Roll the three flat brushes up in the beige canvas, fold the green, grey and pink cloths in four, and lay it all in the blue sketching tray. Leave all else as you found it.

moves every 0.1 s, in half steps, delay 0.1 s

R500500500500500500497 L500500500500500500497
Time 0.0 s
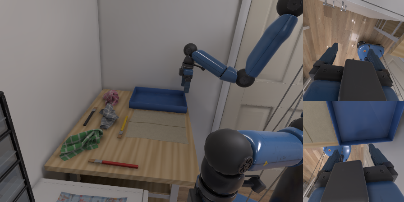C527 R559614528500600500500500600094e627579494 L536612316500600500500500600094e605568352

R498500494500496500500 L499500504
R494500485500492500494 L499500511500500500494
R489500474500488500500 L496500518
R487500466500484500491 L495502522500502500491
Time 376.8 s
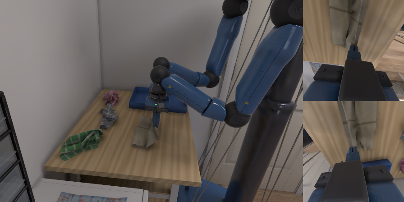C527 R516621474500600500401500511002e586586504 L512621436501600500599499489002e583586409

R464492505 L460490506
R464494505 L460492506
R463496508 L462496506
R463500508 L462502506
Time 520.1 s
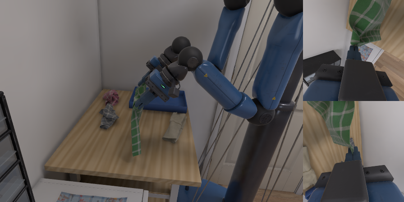C527 R494580449433574494425434503005e585577497 L494580402433574501574567499002e601579403

hold
hold
hold
hold
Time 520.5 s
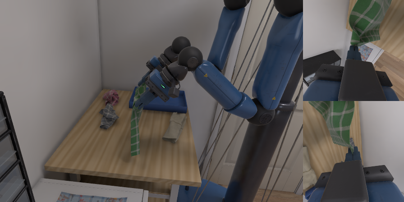C527 R494580449434574494425434503005e585577497 L494580402433574501574567499002e601579403

hold
hold
hold
R509502502501500498500 L510502497499500496500
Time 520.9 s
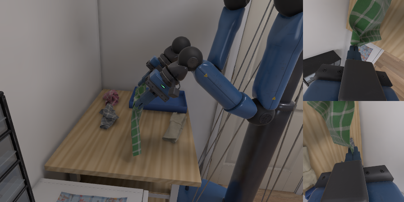C527 R494580449434574494425434503005e585577497 L494580402433574501574567499002e601579403

R519504503500500494500 L520506497498500494500
R530508503500500492500 L530508496500500492500
R538510504501500489500 L538510494499500488500
R543510505500500485500 L544512493500500485500
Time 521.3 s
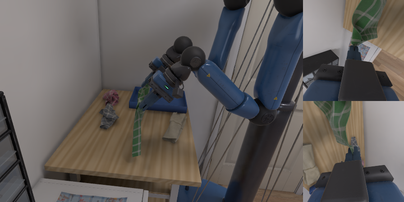C527 R499582449437578495422437502005e586577498 L498581402437577500577563499002e602579403

R545512507500500485500 L546512492500500485500
R545512507502500485500 L546514492500500484500
R545512505502500485500 L544512493500500485500
R540510504501500487500 L540510494499500488500
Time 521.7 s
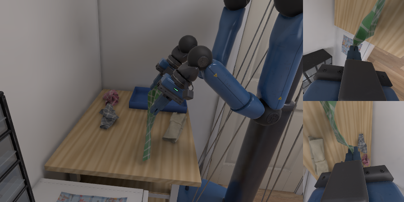C527 R509584451446584496416446502005e589578500 L508584400446584500584554500002e606579403

R535510505501500489500 L534510495499500488500
R526508504500500492500 L524508498499500490500
R517504502500500494500 L516504498
L508502498
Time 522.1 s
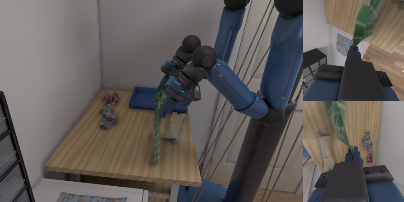C527 R516586451452588496412453502005e591578501 L515586399452588500588548500002e609579404

L502500499499502498500
L500500500
hold
hold
